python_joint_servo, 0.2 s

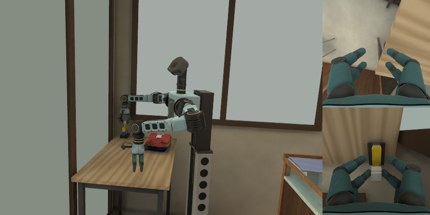R joints 45 81 -46 69 84 -88 0, 414 -608 942, -1 -1 -100, 97 -25 -1, 43, tips 18 -30 131, 19 30 131, -19 18 130, -19 -17 130. L joints 103 90 -117 125 -98 78 -54, 358 356 917, 1 0 -100, 0 -100 0, 45, tips 18 30 131, 19 -31 131, -19 -31 131, -19 31 131. Torso joints 721. Base. Camera 452 1625 1450, -16 -97 -16, -99 16 4
right.servo_j([0.794, 1.422, -0.811, 1.212, 1.469, -1.528, 0.008])
right.gripper.move(0.043)
right.move_thumb(0.018, -0.030, 0.131)
right.move_index(0.019, 0.030, 0.131)
right.move_middle(-0.019, 0.018, 0.130)
right.move_ring(-0.019, -0.017, 0.130)
left.servo_j([1.805, 1.566, -2.050, 2.185, -1.718, 1.364, -0.937])
left.gripper.move(0.045)
left.move_thumb(0.018, 0.030, 0.131)
left.move_index(0.019, -0.031, 0.131)
left.move_middle(-0.019, -0.031, 0.131)
left.move_ring(-0.019, 0.031, 0.131)
torso.move(0.721)
base.move(0.000, 0.000, 0.000)

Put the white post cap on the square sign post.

right.servo_j([0.783, 1.429, -0.813, 1.220, 1.478, -1.510, 0.002])
right.move_middle(-0.019, 0.005, 0.125)
right.move_ring(-0.019, -0.004, 0.125)
